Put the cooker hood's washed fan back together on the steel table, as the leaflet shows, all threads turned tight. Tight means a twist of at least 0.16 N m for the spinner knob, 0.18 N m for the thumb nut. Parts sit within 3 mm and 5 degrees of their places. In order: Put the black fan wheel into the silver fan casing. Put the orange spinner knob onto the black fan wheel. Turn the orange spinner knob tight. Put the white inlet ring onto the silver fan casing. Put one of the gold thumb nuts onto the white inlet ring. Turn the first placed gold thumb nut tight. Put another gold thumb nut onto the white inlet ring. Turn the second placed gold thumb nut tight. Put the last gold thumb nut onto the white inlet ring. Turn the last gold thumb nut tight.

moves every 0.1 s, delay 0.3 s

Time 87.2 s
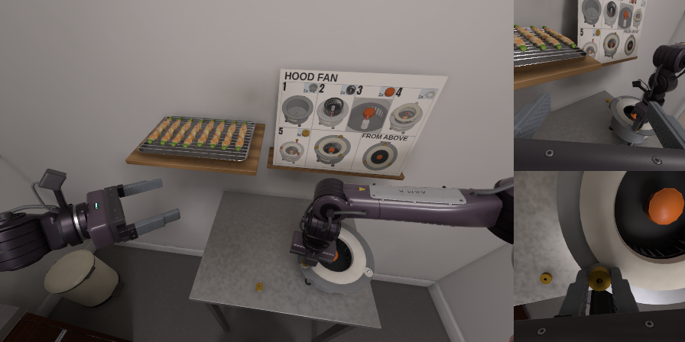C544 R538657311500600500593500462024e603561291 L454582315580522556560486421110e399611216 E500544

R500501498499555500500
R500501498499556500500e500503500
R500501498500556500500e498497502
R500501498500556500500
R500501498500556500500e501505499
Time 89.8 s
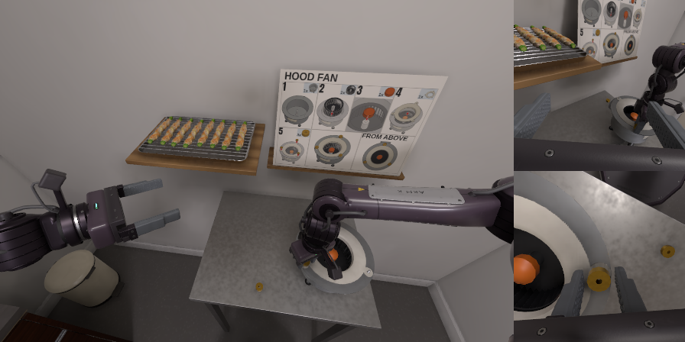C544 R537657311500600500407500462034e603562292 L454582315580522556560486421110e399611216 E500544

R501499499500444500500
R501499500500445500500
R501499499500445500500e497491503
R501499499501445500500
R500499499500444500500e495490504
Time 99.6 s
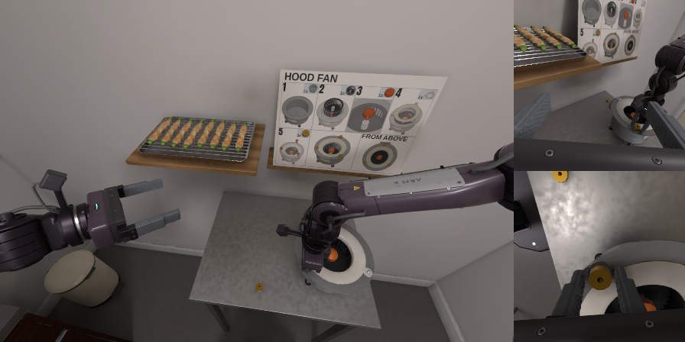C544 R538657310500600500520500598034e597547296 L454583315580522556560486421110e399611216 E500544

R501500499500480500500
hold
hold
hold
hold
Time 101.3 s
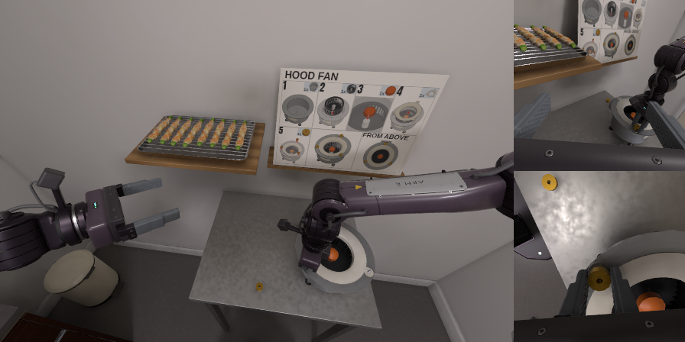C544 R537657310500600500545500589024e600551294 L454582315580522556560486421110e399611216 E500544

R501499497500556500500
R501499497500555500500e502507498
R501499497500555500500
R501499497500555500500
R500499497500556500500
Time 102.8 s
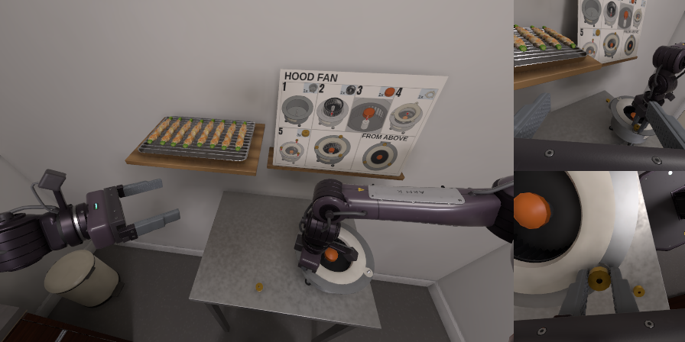C544 R538657310500600500452500412024e603561292 L454582315580522556560486421110e399611216 E500544

R500499498500551500500
R501499498500532500500
R501499498500511500500
R501499498500502500500
hold
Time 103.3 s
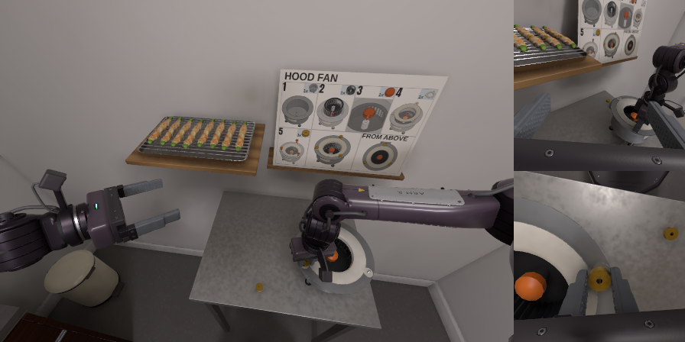C544 R538657310500600500401500488024e603563291 L454582315580522556560486421110e399611216 E500544

R501499498500500500510
hold
hold
hold
hold
hold
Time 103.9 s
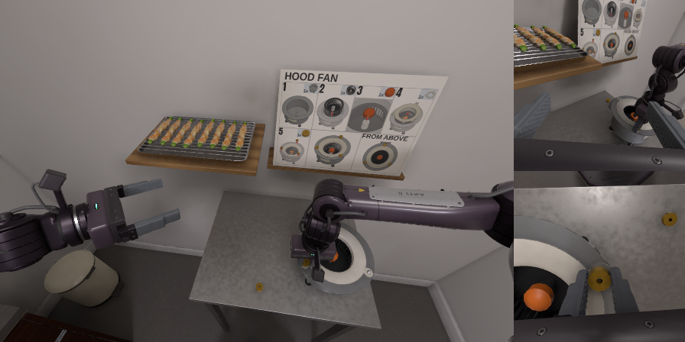C544 R538657310500600500400500507024e604564291 L454582315580522556560486421110e399611216 E500544

R500500500500495500500
R500500500500476500500e498494503
R500499500500456500500
R500499499500446500500
R501500498500445500500e499490503
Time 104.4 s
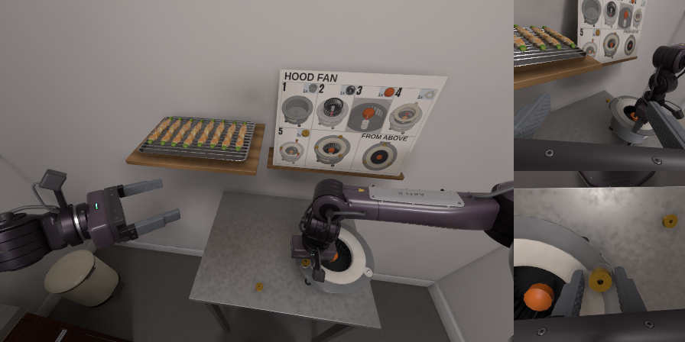C544 R538657310500600500400500506034e603564291 L454582315580522556560486421110e399611216 E500544

R501499498500445501500
R501499499500445500500
R501500499501445500500
R500500499500444500500e496490504
R501499499500444500500
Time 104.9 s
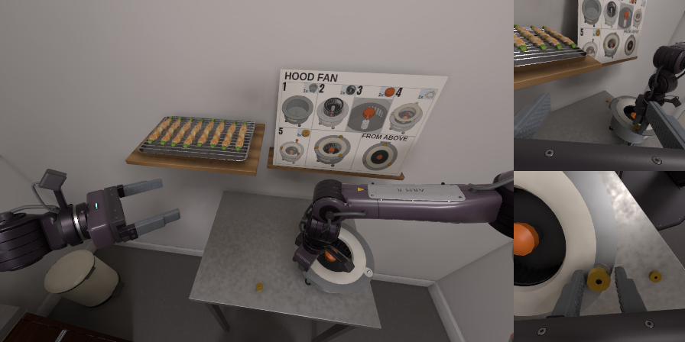C544 R538657310500600500431500427034e602559292 L454582315580522556560486421110e399611216 E500544

R500499500500445500500
R500500499500445500500e495490504
R501500499500445500500
R501499499500445500500
R501499499500444501500e494489503
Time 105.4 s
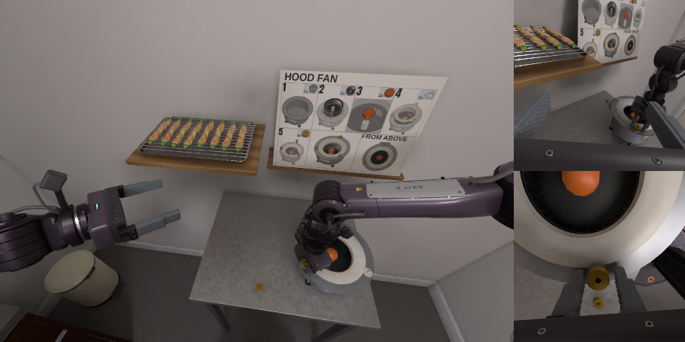C544 R537658310500600500539500408034e601555294 L454583315580522556560486421110e400611216 E500544

R500499499500444501500
R501499499500445500500
R501499499500445500500e499497501
R501500498500445500500
R501500498500445501500e500500500
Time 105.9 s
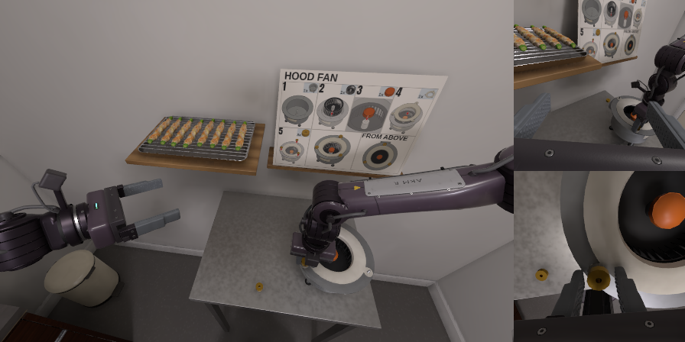C544 R538657311500600500598500479034e598548296 L454582315580522556560486421110e399611216 E500544

R500499499500444501500e502500499
R500499499500444500500e501500500
R500499499501445500500e500502500
R500500499500445500500
R501500499500445500500e500501500
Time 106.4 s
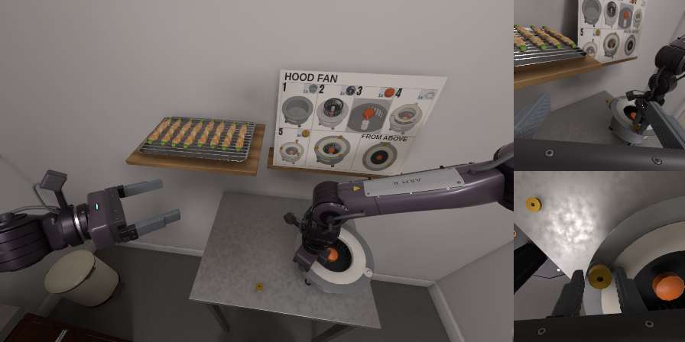C544 R538658310500600500567500575034e598547296 L454583315580522556560486421110e399611216 E500544

R501499500500445500500
R501499499500448500466
R500499499500468500500
R501500498500489500500
hold
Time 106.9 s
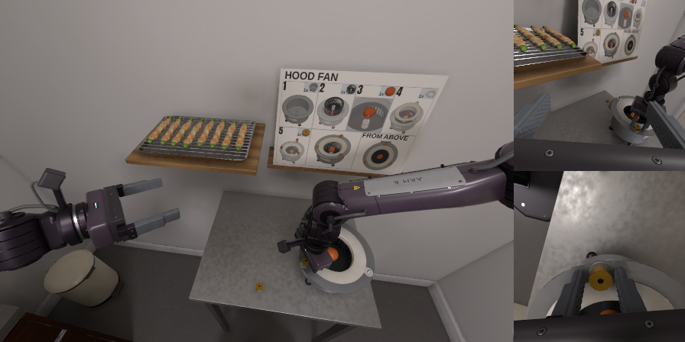C544 R538657310500600500468500595034e597546296 L454582315580522556560486421110e399611217 E500544

hold
hold
hold
R501500498500524500500
R501500498500547500500
R502500498500555500500
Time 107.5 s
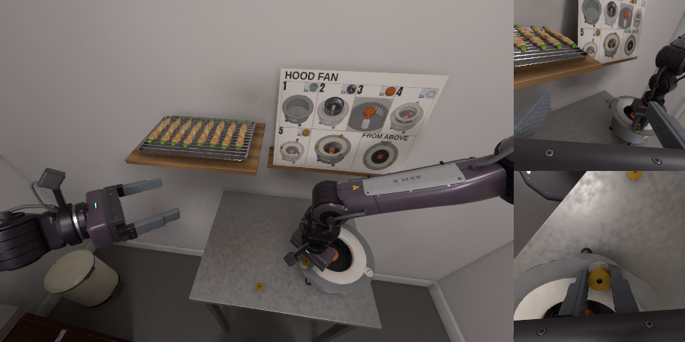C544 R537657310500600500434500575024e596544296 L454582315580522556560486421110e399611216 E500544

R502500498500556500500
R502500498500556500500
R502500498500556500500
R502500498500556500500e504509498
R501500497500557500500
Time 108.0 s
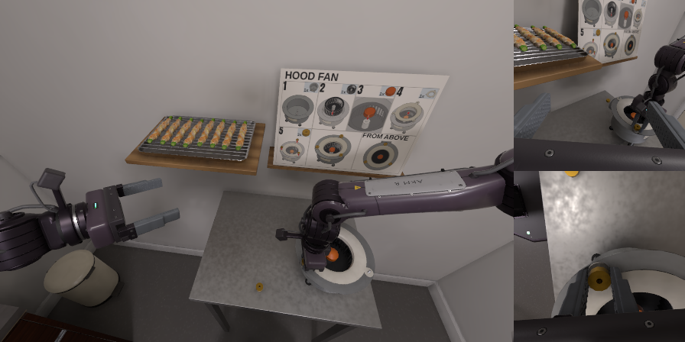C544 R537657310500600500515500599024e599550295 L454582315580522556560486421110e399611216 E500544

R501500497500557500500
R501500497500556500500
R501500497500556500500e502508498
R501500497500556500500
R501500497500556500500
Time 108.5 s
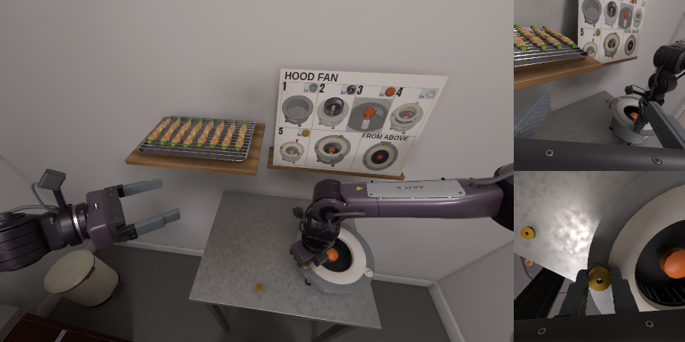C544 R537657310500600500594500535024e601556293 L454582315580522556560486421110e399611216 E500544

R501500497500556500500
R500500497500556500500e501506499
R500500497500556500500
R500500497500556500500e499500501
R500500497500556500500
